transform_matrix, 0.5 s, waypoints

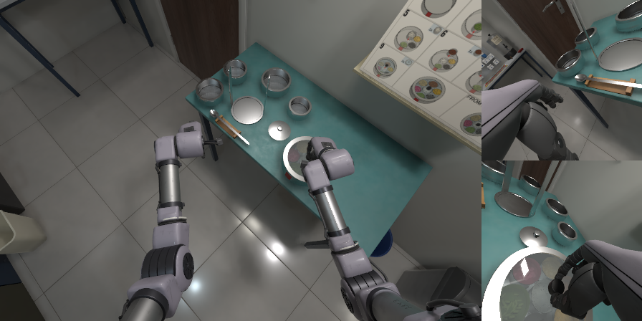R 458 -349 890, 0 0 -100, 94 -34 0, 9, tips 15 29 124, 22 62 125, 5 45 63, -12 43 56, -28 40 51. L 622 36 893, 0 1 -100, -100 -1 0, 96, tips 15 12 123, 26 -105 124, 5 -106 125, -16 -106 122, -40 -102 103. Base. Camera 214 -14 1674, 35 -9 -93, -26 -97 0
right matrix: 0.340 0.940 -0.003 0.458 0.940 -0.340 -0.003 -0.349 -0.003 -0.002 -1.000 0.890; gripper: 0.009; thumb: 0.015 0.029 0.124; index: 0.022 0.062 0.125; middle: 0.005 0.045 0.063; ring: -0.012 0.043 0.056; little: -0.028 0.040 0.051
left matrix: 0.006 -1.000 0.001 0.622 -1.000 -0.006 0.006 0.036 -0.006 -0.001 -1.000 0.893; gripper: 0.096; thumb: 0.015 0.012 0.123; index: 0.026 -0.105 0.124; middle: 0.005 -0.106 0.125; ring: -0.016 -0.106 0.122; little: -0.040 -0.102 0.103
base: 0.000 0.000 0.000

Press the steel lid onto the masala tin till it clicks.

right matrix: 0.341 0.940 -0.003 0.458 0.940 -0.341 -0.001 -0.351 -0.002 -0.003 -1.000 0.884; gripper: 0.000; thumb: 0.020 0.056 0.114; index: 0.020 0.035 0.112; little: -0.027 0.039 0.051
left matrix: 0.006 -1.000 0.000 0.622 -1.000 -0.006 0.006 0.036 -0.006 0.000 -1.000 0.893
base: 0.000 -0.001 0.000
